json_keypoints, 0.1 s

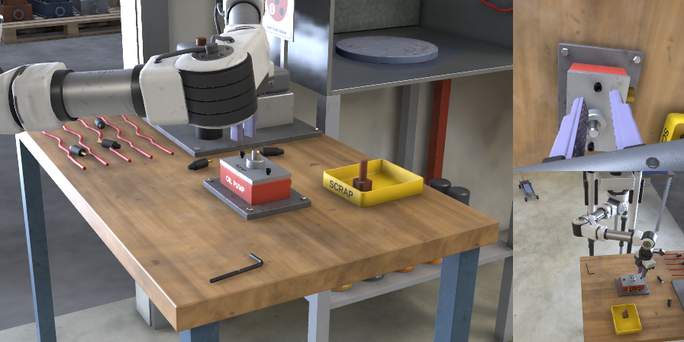R 709 71 108, 1 0 -100, 94 34 1, 24. Base. Camera 111 -1075 528, 45 82 -36, 88 -48 1
{"arm": {"points": [707.9, 70.2, 228.0, 688.2, 63.2, 107.8, 729.2, 78.0, 108.1]}, "base": [0.0, 0.0, 0.000]}

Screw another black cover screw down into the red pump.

{"arm": {"points": [707.1, 72.3, 218.2, 693.0, 56.4, 98.1, 723.4, 87.6, 98.3]}}
